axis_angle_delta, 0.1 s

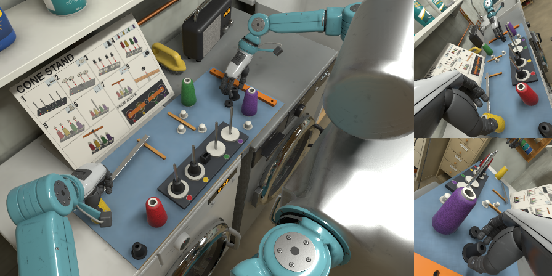R 507 -272 45, 0 0 -100, 17 99 0, 36, tips 15 21 125, 21 72 125, 4 72 126. L 444 312 213, 0 0 -100, -57 82 0, 35, tips 15 -22 124, 21 -72 125, 4 -72 125. Base. Camera 64 435 859, 38 -47 -79, -78 -62 0

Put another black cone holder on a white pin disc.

right position: 0.0 0.0 0.0; gripper: 2.8; thumb: 0.0 0.8 0.0; index: 0.0 -0.5 0.0; middle: 0.0 -0.6 0.0
left position: 0.0 0.0 0.0; gripper: 3.5; thumb: 0.0 0.0 0.0; index: 0.0 0.0 0.0; middle: 0.0 0.1 0.0
base: 0.0 0.0 0.0
